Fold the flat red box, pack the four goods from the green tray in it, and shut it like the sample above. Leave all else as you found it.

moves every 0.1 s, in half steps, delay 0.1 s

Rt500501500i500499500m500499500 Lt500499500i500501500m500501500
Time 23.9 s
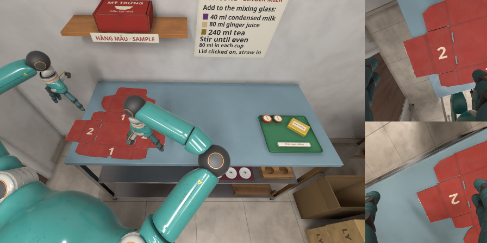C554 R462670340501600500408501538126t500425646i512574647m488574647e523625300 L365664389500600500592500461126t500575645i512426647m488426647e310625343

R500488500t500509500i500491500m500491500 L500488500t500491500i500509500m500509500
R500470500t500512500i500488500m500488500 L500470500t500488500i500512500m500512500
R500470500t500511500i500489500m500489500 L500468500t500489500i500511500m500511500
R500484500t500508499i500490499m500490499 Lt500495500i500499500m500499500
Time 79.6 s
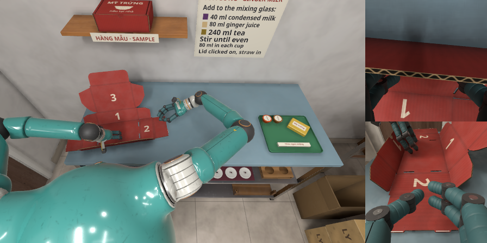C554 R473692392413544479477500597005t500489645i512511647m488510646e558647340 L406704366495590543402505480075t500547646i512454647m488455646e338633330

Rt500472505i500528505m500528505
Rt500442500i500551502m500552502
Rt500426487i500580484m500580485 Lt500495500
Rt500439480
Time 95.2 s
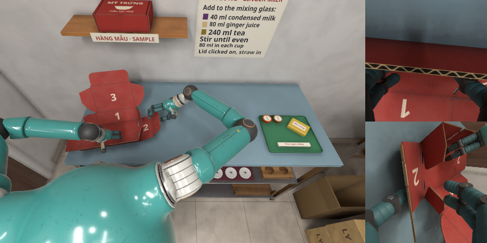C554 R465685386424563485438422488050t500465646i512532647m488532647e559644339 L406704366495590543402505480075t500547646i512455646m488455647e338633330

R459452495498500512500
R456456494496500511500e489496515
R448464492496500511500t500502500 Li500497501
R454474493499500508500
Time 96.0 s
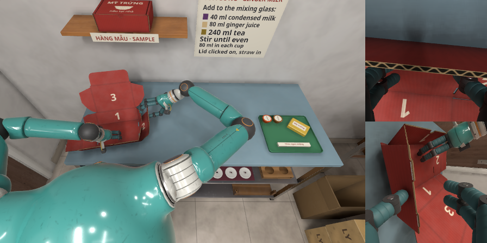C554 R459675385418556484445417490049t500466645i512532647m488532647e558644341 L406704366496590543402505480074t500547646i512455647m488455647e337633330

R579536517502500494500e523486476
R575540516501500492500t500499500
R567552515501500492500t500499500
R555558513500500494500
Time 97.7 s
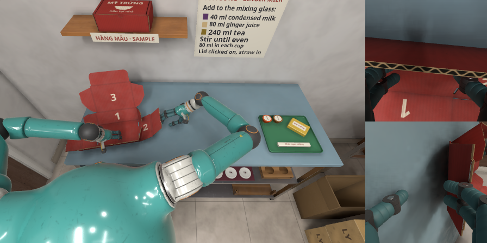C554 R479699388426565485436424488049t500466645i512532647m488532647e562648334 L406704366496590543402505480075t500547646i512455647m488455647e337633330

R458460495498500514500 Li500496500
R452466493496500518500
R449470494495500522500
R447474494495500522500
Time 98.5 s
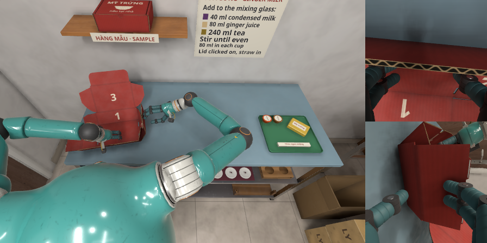C554 R457685383412544482457410492049t500466645i512532647m488532647e557654337 L406704366495590543402505480075t500547646i512455646m488455647e337633330

R447500494501500492500i500502500 Li500496501
R458508495504500482500
R475506498502500486500
R494504500
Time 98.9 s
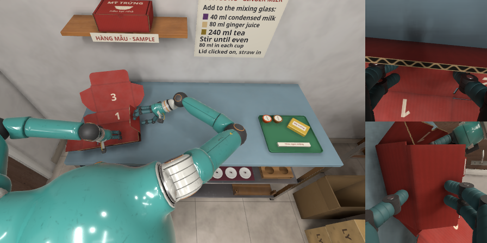C554 R446685381414548483453412490050t500466645i512534647m488533647e552654342 L406704366496590543402505480075t500547646i512455647m488455646e337633330

hold
Rm500499500
R499502502501500498500t500495500i500504500m500504500 Li500495500
R495506503502500494500t500488500i500513500m500513500
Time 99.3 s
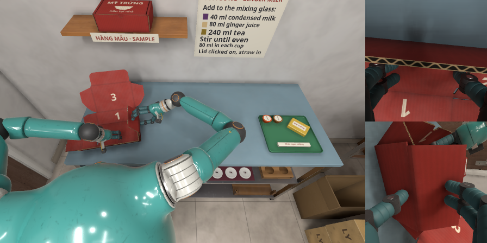C554 R445685381415550483451413491051t500466645i512534647m488533647e552654343 L406704366496590543402505480074t500547646i512455647m488455646e337633330

R491508501502500488500i500515499m500515499
R489508501502500486500i500514499m500514499
R489508501502500486500i500509499m500510499
R489510501502500486500
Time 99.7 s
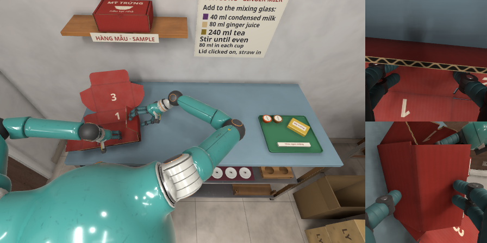C554 R444687381419556484445417489074t500455645i512547646m488546646e551652345 L406704366496590543402505480075t500547646i512455647m488455647e337633330

R489512501502500486500m500503500
R487520500502500486500i500500501m500498501
R487530500502500488500i500498501m500496501e487494515
R490536499i500495501m500494501
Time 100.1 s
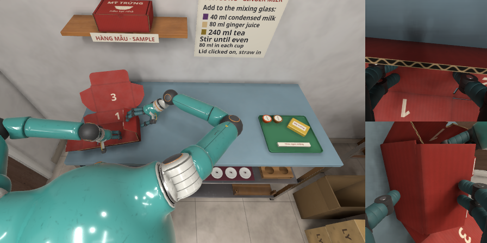C554 R442689380425564485437423487081t500454645i512552646m488552646e548649349 L406704366495590543402505480074t500547646i512455647m488455647e337633330

R492538499499502502500i500494501m500492501
R496528501i500492501m500491500
Ri500491501m500489500 Lt500499500
Ri500488501m500487500
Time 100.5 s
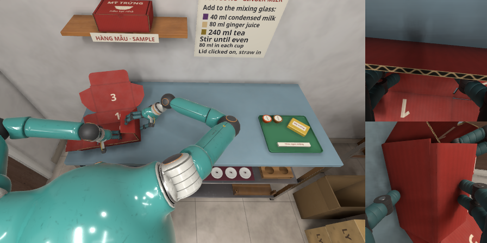C554 R440695380425564486437423487081t500454645i512553646m488553646e547652349 L406704366495590544402505480074t500546646i512454647m488455647e337633330

R501512503499500497500i500487500m500486500
Ri500486500m500486500 Lt500499501
Ri500485500m500485500
Ri500484500m500484500
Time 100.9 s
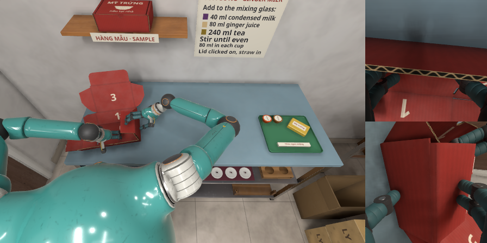C554 R440695380424563486438423487079t500454645i512551646m488550646e547652349 L406704366496590544402505480075t500546645i512454646m488455646e337633330

Ri500483500m500483500
Ri500483500m500483500
Ri500482500m500482500
Ri500482500
Ri500482500m500482500
Rt500498500i500487500m500486500 Li500496501
Rt500504500i500492500m500492500 L497496491493502496500
Ri500495500m500495500 L494456479485504493500
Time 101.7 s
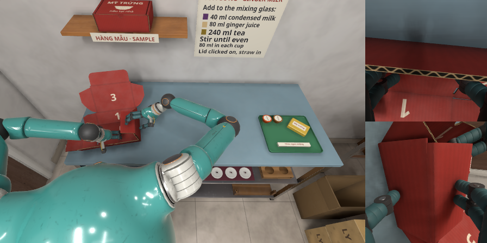C554 R439694380424563486438422487076t500454645i512547647m488547647e547652349 L406704366496590544402505480075t500546645i512454646m488455647e337633330

Ri500495500 L483418486482500486500i500501500
Rm500494500 L467406498477492480500t500501499i500503499
Rt500497500i500495500m500496500 L452420512475480473500
Ri500494500m500495500 L441438525474468464500
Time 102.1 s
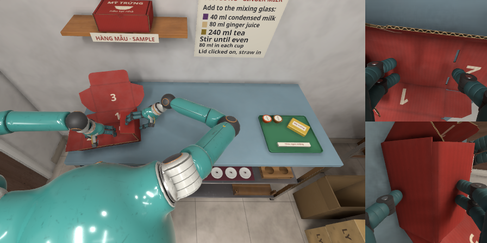C554 R440695380424564486438423487075t500458645i512550646m488549646e547652349 L402690363504595531403511477075t500546646i512452647m488455647e329623325

Ri500493500m500494500 L435462525471462461500i500501500
Ri500491500m500492500 L433478518472460462500e452494440
Ri500490500m500491500 L432488514474460464500
Ri500489500m500490500 L433492512474460464500
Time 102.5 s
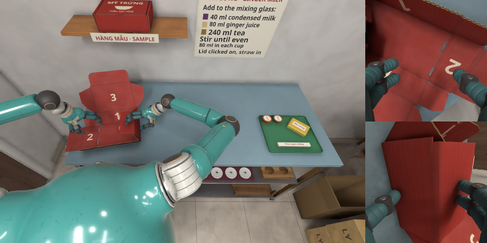C554 R440695380424564486437423487078t500455645i512550646m488550646e547652349 L389680367525596516419529448075t500547645i512454647m488455646e317619311

Ri500489500 L438502509472460462500
Ri500488500m500489500 L443508507472460462500
Ri500487500 L446516504472462462500
Rm500488500 L451524503471464461500
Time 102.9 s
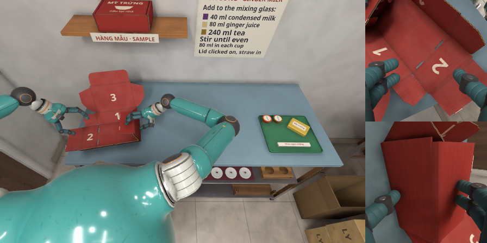C554 R440695380424564486437423487077t500455645i512549646m488548646e547652349 L375679369548587509450535421075t500547645i512454647m488455646e310622300

Ri500487500 L454532500471466461500
Ri500486500m500488501 L458538499471466459500
Rm500488501 L461542498471466459500
Ri500486500m500488500 L463542497469466459500e496540480
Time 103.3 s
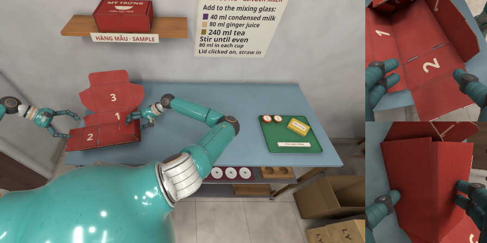C554 R440695380424564486437423487076t500454645i512547646m488547646e547652349 L365684368570571508483527405075t500547645i512454647m488455646e307630293

Ri500486500m500487500 L463542497469466459500e499550479
L463542497471468459500e504574474
Ri500486500 L472532495478476470500e505562477
L488512498
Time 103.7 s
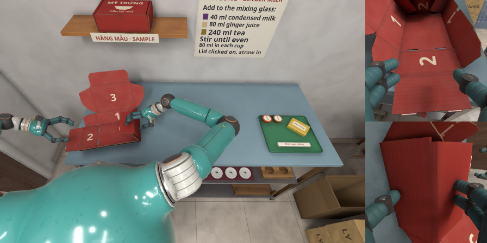C554 R439695380424564486438423488074t500454645i512546647m488546647e547652349 L357693367587548515514505401075t500547645i512454647m488455646e307643288

L499502502499498497500
hold
hold
Ri500487499 L500502500
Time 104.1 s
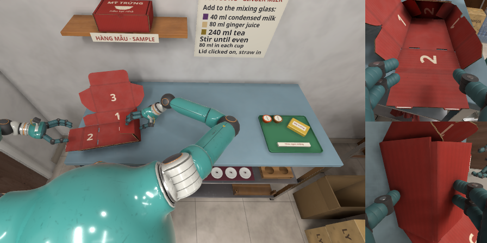C554 R439695380424564486438423488074t500454645i512545647m488545647e547652349 L356694367588543517519500402075t500547645i512454647m488455646e307646287

Rm500489499
R506512500 L502502501
hold
hold
hold
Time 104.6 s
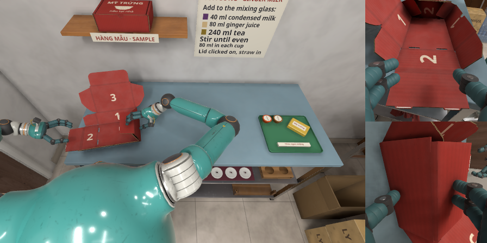C554 R440695380424564486438423488073t500454645i512544647m488544647e547652349 L356695367588543517519500402075t500547645i512454647m488455646e307646287

Rm500490499 Lt500504500i500496500m500495500
Lt500520499i500480499m500480499
Lt500539492i500460492m500460492
Rm500491499 Lt500547483i500455486m500455486
Lt500536483i500461483m500461483
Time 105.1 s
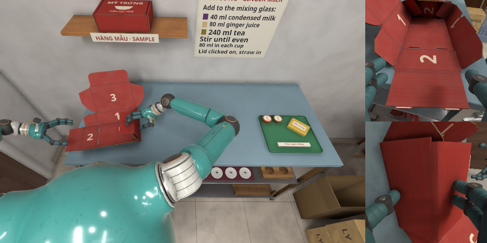C554 R440695380424564486438423488073t500454645i512544647m488544646e547652349 L356695367588543517519500402126t500572643i512429645m488429644e307646287

Ri500489499 Lt500521487i500477487m500476487
Li500489492
Rm500492500 Lt500508494m500496497
Lt500503496
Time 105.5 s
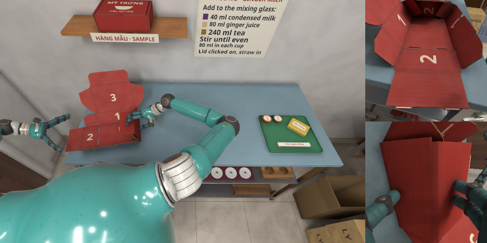C554 R440695380424564486438423488073t500454645i512544646m488544646e547652349 L356695367588543517519500402126t500600628i512399629m488397629e307646287

L507512498500496500500t500501498
Rm500492500 L520526496502490501500e498522474
Ri500489500 L528536492503484503500e497532463
Rm500492500 L528538492503484503500e500534462
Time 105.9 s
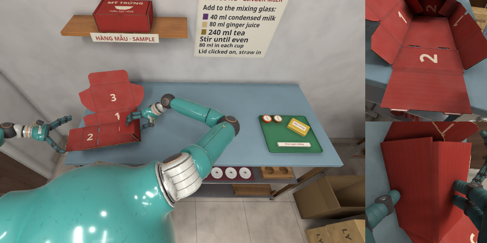C554 R440695380424564486437423488073t500454645i512544646m488544646e547652349 L359698366587544522524501403126t500601626i512399630m488398629e307648284

Rm500493500 L531532495504486501500
Ri500490500 L538528500504490501500
L541520503502494501500
L544512506
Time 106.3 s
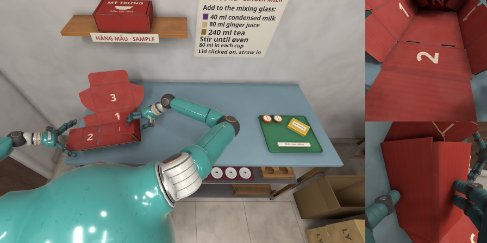C554 R440695380424564486437423488073t500454645i512544647m488544646e547652349 L366705366584544531533504406126t500601626i512399630m488397629e307654278

L533508515
L516502528
L511500531500508500500
L522500524500518500500
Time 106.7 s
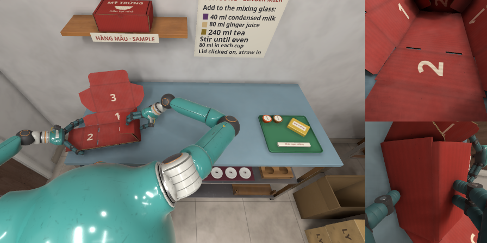C554 R440695380424564486437423488073t500454645i512545647m488544646e547652349 L372706370584544531532504405126t500601626i512399630m488397629e309657282

Rm500494500 L529500514500520500500
L535500503500518500500
L537500497500512500500i500498499
Ri500492499 L538500500500508500500
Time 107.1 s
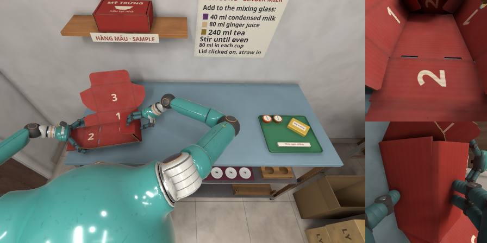C554 R440695380425564486437423488072t500454645i512543647m488543646e547652349 L378706372588544519519504402126t500602626i512399630m488397629e313659291

R506508500498500508500 L539498502i500498499
R515506501495500522500m500496500 L539496504
R518504502494500532500i500494500m500497501 L530496504t500501499
R518504502493500535500i500496500m500499500 Li500501501
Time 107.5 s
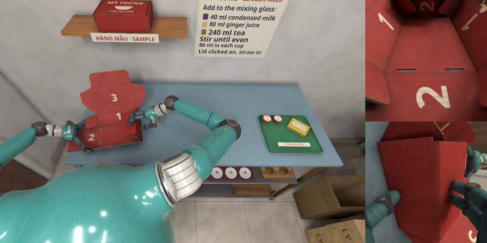C554 R442695381418555485446417490070t500454645i512541646m488542646e549654346 L386706373588544517516504401126t500602626i512396628m488397629e315660293

R518504502493500535500m500500501 Li500502501
R516504501493500535500i500498500 Lt500502499
R512502502495500528500i500499500m500501500 L504500499e499492504
R506502502i500500501m500501500 L510498501497498497500
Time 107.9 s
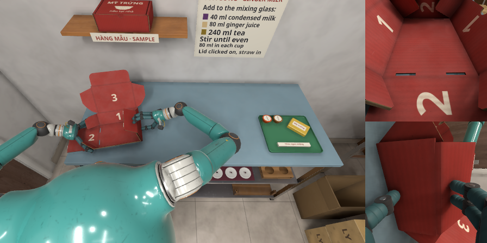C554 R445694381407532482469405494070t500454645i512541646m488542647e550666338 L387706373588544517517504401126t500602626i512398629m488397629e316661294

Rt500500501i500501501m500502500 L514498502
Ri500501501m500502500 L516500501497498497500
Ri500502500m500502499 L513498500497498497500i500499499
hold
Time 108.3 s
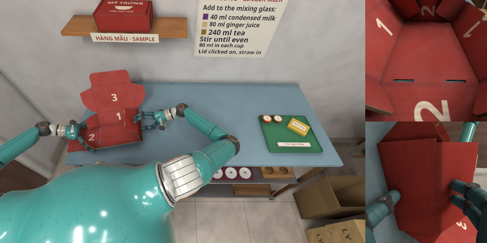C554 R446694381406529482471404495071t500454646i512542647m488544647e549668336 L389705373589541517518502402126t500603625i512398629m488397629e316660295

Ri500502500 Lt500499500
Rt500499500i500502500
Ri500502500 Li500500499m500501500
R500500500499500502500 Lm500511506
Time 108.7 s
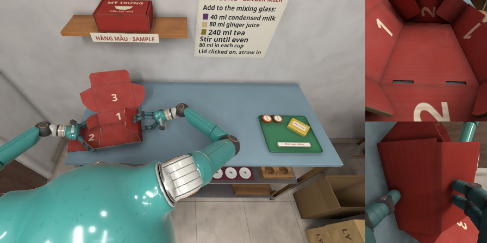C554 R446694381406529482471404495073t500454646i512544647m488545646e549668336 L390705373589541517519501402126t500602626i512398629m488397629e316661295

R502500501499498504500t500499499 L504500499i500499500m500513509
R504502501500498506500i500501500 L505500497i500498499m500513509
R504502501 L503500497500500500500m500512508
R504502501499498502500 L503500499
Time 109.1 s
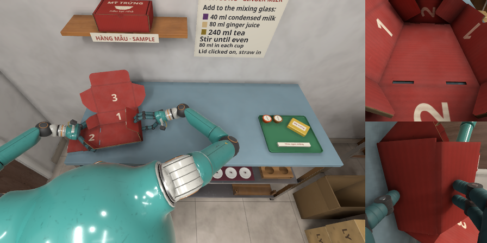C554 R446695381406527481474404495074t500454645i512545647m488545646e549669336 L390705373590541517519501402126t500601626i512397629m488410637e316661294

R502500501499498502500 L503500499t500497502i500502502m500504502
L503500499t500496503i500503502m500502500
Rt500501500 L503500497t500496504i500504503m500502501
L503498497498500499500m500503502
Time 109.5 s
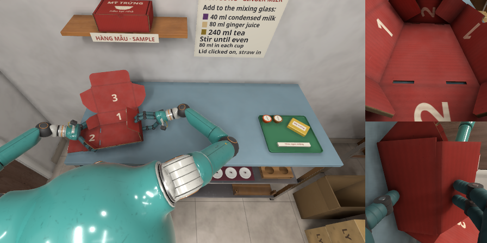C554 R447694381405526480475403495075t500453645i512545647m488545646e548670335 L391705372590541518519501402126t500599628i512399630m488416640e316661294

Lm500504502
Rt500501501 L504500499i500504502
L504500499500498500500t500498502i500504503m500504502
Rt500502501 L505500497
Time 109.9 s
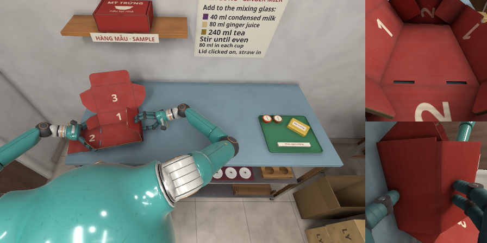C554 R447694381406526480475403495075t500453645i512546647m488545646e548670335 L391704372590541518520500402126t500598629i512401631m488418641e316661294

L505498497t500497502m500504502
Ri500499499 Li500503502m500504502
L507500498
Rt500502500 L507500498497500501500
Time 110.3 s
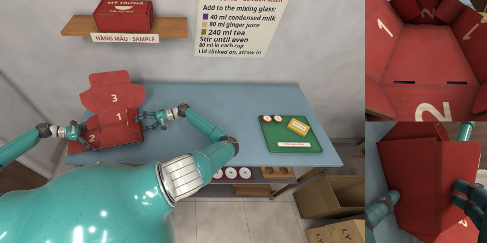C554 R447694382406526480474403495075t500454646i512546646m488545646e548670335 L391704372589540519520500402126t500598629i512402631m488419642e315661293

Ri500498500
L504500499
Ri500498501 L504500499
hold
Li500501500m500504502
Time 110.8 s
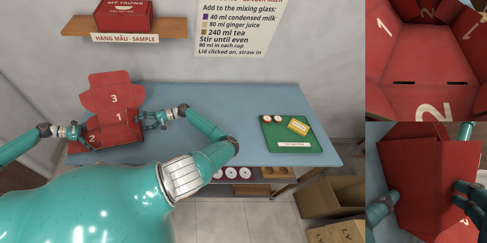C554 R447694382406526480474404494075t500454646i512546646m488545646e548670335 L392704371589541518520499402126t500598629i512403632m488419642e315660293

Rt500502499 Lt500497503i500502502m500499500
Lt500493507i500504504m500496498
Ri500497500 Lm500494497
Li500505504m500494497
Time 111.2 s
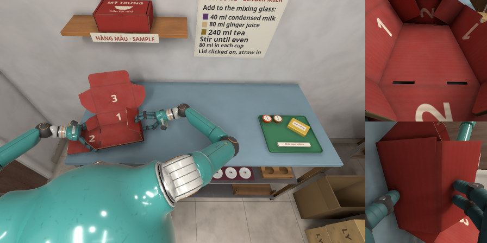C554 R447695382406526480474403494075t500453645i512545647m488545646e548670335 L392704371589541518520499402126t500597630i512403632m488418642e315660293

Lt500495504m500499499
Lm500502501
Rt500503501
Lm500502501
